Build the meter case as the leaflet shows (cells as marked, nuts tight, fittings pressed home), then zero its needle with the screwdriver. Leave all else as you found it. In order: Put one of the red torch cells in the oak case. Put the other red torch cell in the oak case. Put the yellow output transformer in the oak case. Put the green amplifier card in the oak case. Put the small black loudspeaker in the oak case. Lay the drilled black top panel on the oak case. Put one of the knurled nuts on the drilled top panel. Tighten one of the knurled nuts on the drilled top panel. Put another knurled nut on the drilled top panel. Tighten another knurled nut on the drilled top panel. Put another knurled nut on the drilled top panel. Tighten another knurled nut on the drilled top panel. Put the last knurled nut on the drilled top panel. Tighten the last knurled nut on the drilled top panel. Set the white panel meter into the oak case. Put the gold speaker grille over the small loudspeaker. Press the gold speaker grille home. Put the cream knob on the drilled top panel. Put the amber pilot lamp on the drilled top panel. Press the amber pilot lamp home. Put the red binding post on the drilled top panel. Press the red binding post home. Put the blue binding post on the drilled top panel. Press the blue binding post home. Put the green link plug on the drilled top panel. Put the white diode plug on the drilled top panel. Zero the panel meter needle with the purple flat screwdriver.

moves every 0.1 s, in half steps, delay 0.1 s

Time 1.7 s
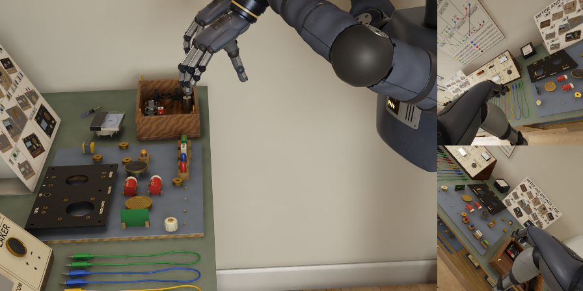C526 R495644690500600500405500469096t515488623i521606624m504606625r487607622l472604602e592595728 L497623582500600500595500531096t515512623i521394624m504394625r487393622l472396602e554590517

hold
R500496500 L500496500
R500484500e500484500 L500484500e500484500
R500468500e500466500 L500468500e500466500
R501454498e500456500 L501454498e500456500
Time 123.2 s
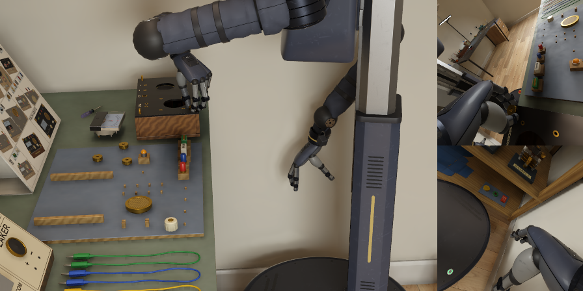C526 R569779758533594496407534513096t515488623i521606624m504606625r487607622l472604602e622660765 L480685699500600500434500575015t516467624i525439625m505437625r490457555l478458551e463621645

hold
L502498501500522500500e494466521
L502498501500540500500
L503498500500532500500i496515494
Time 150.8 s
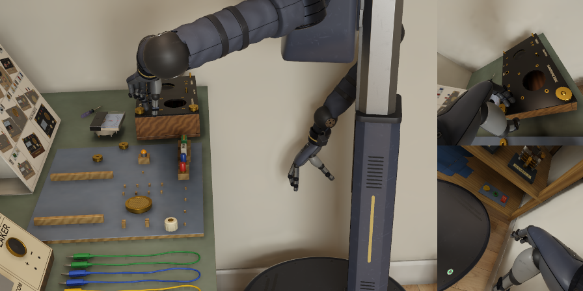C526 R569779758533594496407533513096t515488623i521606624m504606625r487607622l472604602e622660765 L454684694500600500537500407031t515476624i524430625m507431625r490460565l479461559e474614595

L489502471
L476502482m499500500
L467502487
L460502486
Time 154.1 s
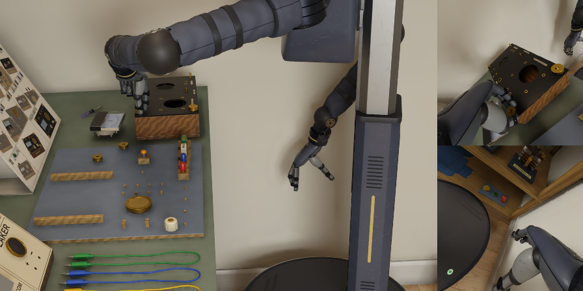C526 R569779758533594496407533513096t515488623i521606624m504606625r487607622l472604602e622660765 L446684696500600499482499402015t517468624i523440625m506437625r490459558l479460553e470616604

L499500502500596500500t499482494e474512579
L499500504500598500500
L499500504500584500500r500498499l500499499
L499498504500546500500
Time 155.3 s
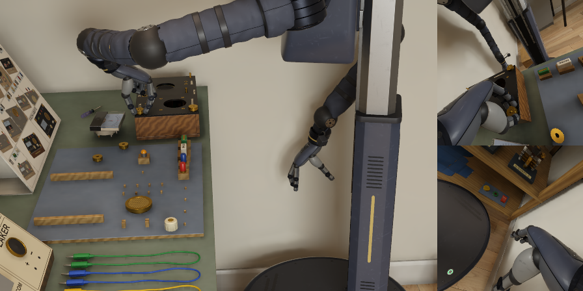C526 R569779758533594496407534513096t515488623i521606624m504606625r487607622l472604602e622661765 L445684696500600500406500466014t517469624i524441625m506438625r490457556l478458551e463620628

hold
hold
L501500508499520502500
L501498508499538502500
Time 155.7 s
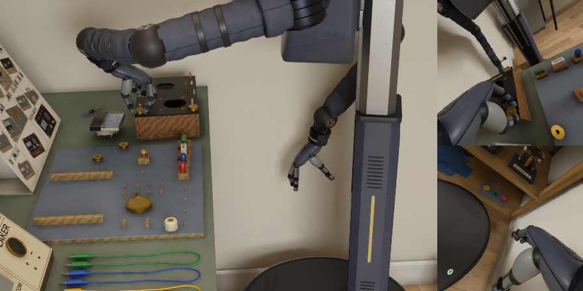C526 R569779758533594496407534513096t515488623i521606624m504606625r487607622l472604602e622661765 L445684696500600500404501472013t516468624i523442625m505438625r490457556l478458551e463620631

L501498508500530500500
L503500510500512500500t498469487i498514495
hold
hold
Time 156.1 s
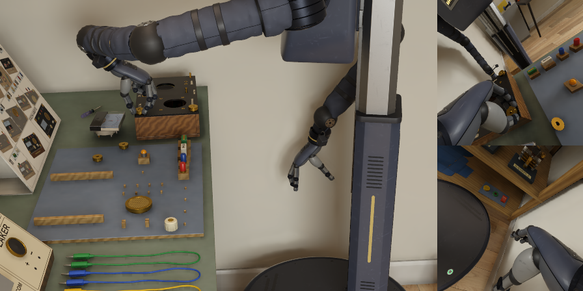C526 R569779758533594496407534513096t515488623i521606624m504606625r487607622l472604602e622661765 L445684696501600500401501489013t516468624i524442625m505438625r490457556l478458551e463620635

Lt498484494i498507497m500508497
Lt501500500i499499500m500501500
Lt500501500i499498500m500498500
Lt500502500i500497500m500497500
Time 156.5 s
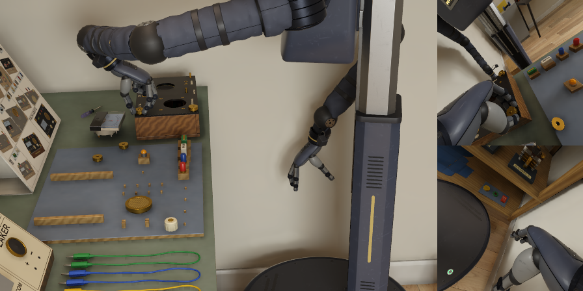C526 R569779758533594496407534513096t515488623i521606624m504606625r487607622l472604602e622661765 L445684696501600500401501489015t517470624i524441625m505438625r490457556l478458551e463620635

Lt498502500i500496500m500495500
L500500503t497505499i500491500m500493500r500501502l500501501
Lm501495500r500504504l501502505
Lt497504499r500501505l500501504
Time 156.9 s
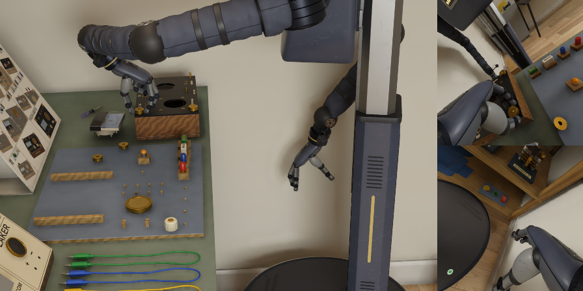C526 R569779758533594496407534513096t515488623i521606624m504606625r487607622l472604602e622661765 L445684697501600500401501489027t517475624i523434625m505432625r490457557l478459551e463620635

Lt498501500r500501503l501502504
Lt499499501r499499505l500501504
L500500497500482500500l501501504
L500500497500450500500l500500504e505498448
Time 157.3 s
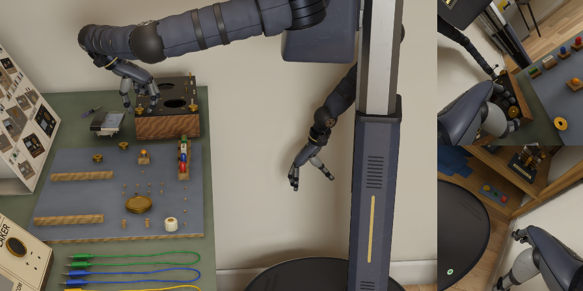C526 R569779758533594496407534513096t515488623i521606624m504606625r487607622l472604602e622661765 L445684697500600500401500487032t515477624i523430625m506430625r490459562l478461557e463620634

L500500497500426500500r500500502
L500500497500418500500
L503500500500436500500
L502498501500468500500r500501501
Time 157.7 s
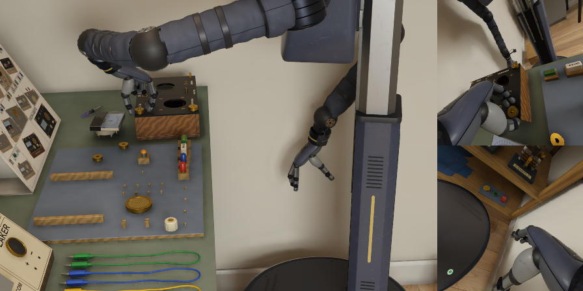C526 R569779758533594496407534513096t515488623i521606624m504606625r487607622l472604602e622661765 L445684696500600500417500445031t515476625i523430625m506430625r490459565l478461560e464620622

hold
hold
hold
L500502497
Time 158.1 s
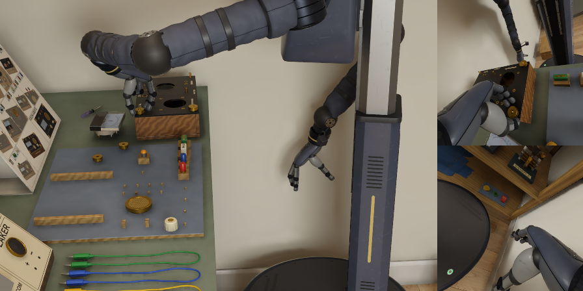C526 R569779758533594496407534513096t515488623i521606624m504606625r487607622l472604602e622661765 L445684697500600500425500434031t515476625i523430625m506430625r490460566l478461560e465621619

L496502495
L498502496
hold
hold
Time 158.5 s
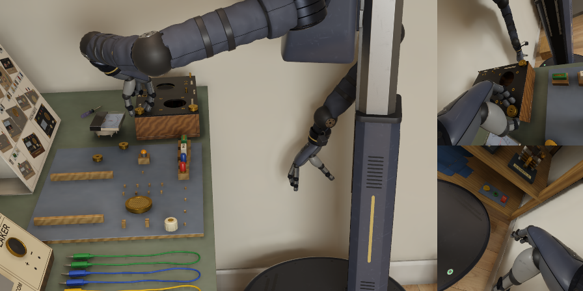C526 R569779758533594496407534513096t515488623i521606624m504606625r487607622l472604602e622661765 L445684696500600500425500434031t515476625i523430625m506430625r490460566l478461560e465621618

hold
Lt500490500i500508500m500508500
Lt500487500i500512500m500512500
Li500512500m500512500
Lt501495498i500501499m500501499l501500499
Lt502486495i499502498m500503497r500500497l501500497
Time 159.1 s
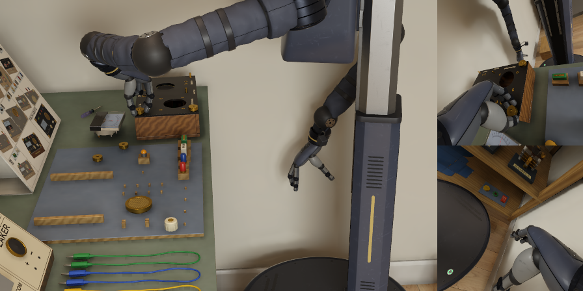C526 R569779758533594496407533513096t515488623i521606624m504606625r487607622l472604602e622661765 L445684696500600500425500434018t515471626i524439626m506437627r490460566l478461560e465621618

Lt502479492i498505497m500506495
Lm500508496r500500497
Lt501480493i499510497m499511496r500500497l501499497
Lt500487496i499507498m499509497
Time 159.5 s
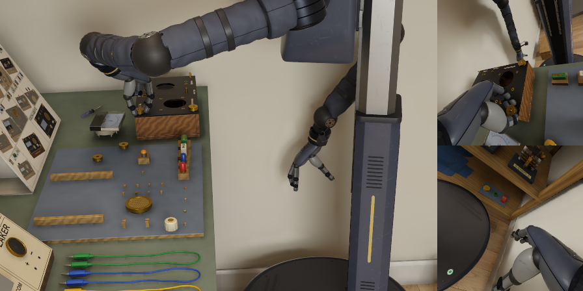C526 R569779758533594496407534513096t515488623i521606624m504606625r487607622l472604602e622661765 L445685696500600500425500434017t516468624i523437625m506435625r490460563l479461557e465621618

Lt500486496r500500497
Lt501483495i499507498m500509497r500499497l500500498
L499498502502512501500t501479493i499509497m500511496l500500498
L499498502502532501500t501477492r500499497l500500498e491494531
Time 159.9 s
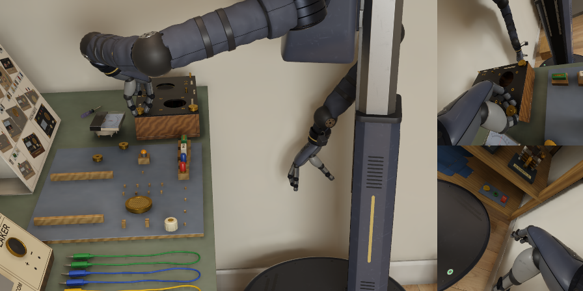C526 R569779758533594496407534513096t515488623i521606624m504606625r487607622l472604602e622661765 L445685696500600500425500434017t515469624i524438625m506436625r490460560l479460554e465621618

L500498503500534500500i498510497m500512495l500499498
L500498503498518499500t501474489i498511496m500514494r500499498
L502498501500506500500t501471488i498512496m500515494
Lt501468486i497513495m500516493r500499499l500499499
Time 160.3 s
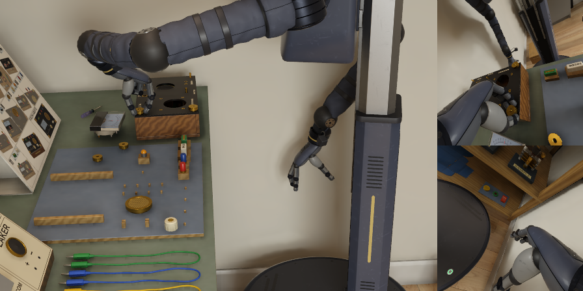C526 R569779758533594496407534513096t515488623i521606624m504606625r487607622l472604602e622661765 L445685696500600500414500449015t516468624i524439625m506437625r490459557l478459552e464620623

Lm500517492r500499499
L500498503500510500500
L500498503500532500500
L499498504500536500500
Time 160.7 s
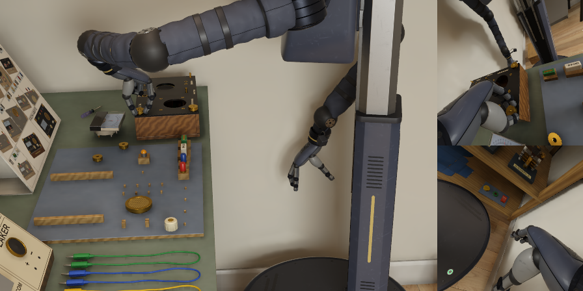C526 R569779758533594496407534513096t515488623i521606624m504606625r487607622l472604602e622661765 L445685696500600500411500455014t517467624i523440625m507436625r490458556l478458551e464620626

hold
hold
L500498503500502500500
Lt499469487r499499500
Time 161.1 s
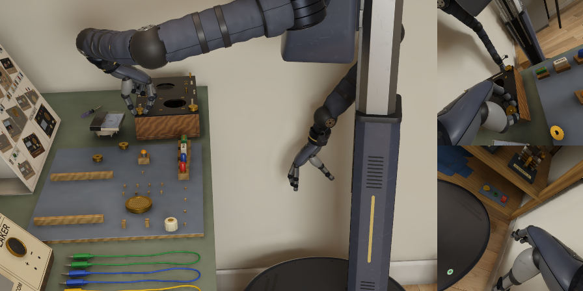C526 R569779758533594496407534513096t515488623i521606624m504606625r487607622l472604602e622661765 L445685696500600500406500466014t517467624i523440625m507436625r490458556l478458551e463620629

hold
L502498504500510500500
L502498504500530500500
L501498506500536500500
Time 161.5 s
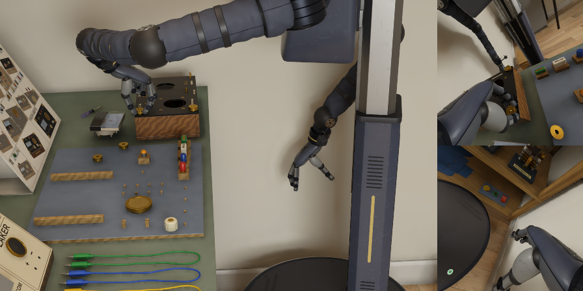C526 R569779758533594496407534513096t515488623i521606624m504606625r487607622l472604602e622661765 L445685696500600500404500472014t517467624i523440624m507436625r489457556l478458551e463620632

Lt498469486i498511496
hold
L502498504
hold
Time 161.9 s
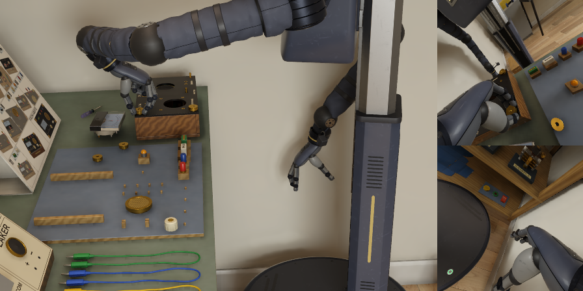C526 R569779758533594496407534513096t515488623i521606624m504606625r487607622l472604602e622661765 L445685696500600500401500485014t517467624i523440625m507436625r489457556l478458551e463620634

hold
hold
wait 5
L502498507500522500500e498488522
L502498507500540500500t497470486m499518491
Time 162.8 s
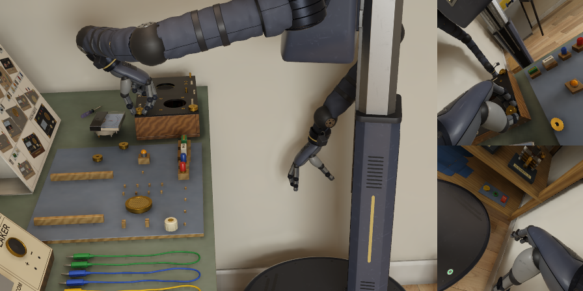C526 R569779758533594496407534513096t515488623i521606624m504606625r487607622l472604602e622661765 L445685696500600500401500486014t516467624i523440625m507436625r489457556l478458551e463619636

L502498507500530500500
L502498507500512500500
hold
Li498510496
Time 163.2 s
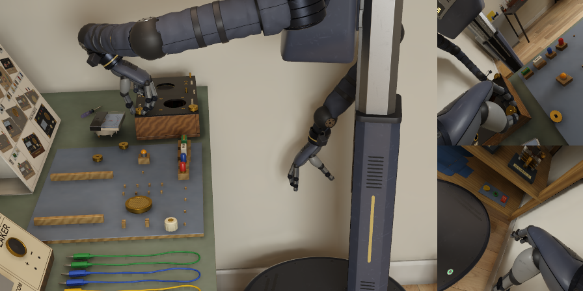C526 R569779758533594496407534513096t515488623i521606624m504606625r487607622l472604602e622661765 L444685696500600499400500504014t515467624i523440625m507436625r489457556l478458551e462619639

L504498505500504500500
L504498508500522500500
L504498508501538498500
L504498508501530498500
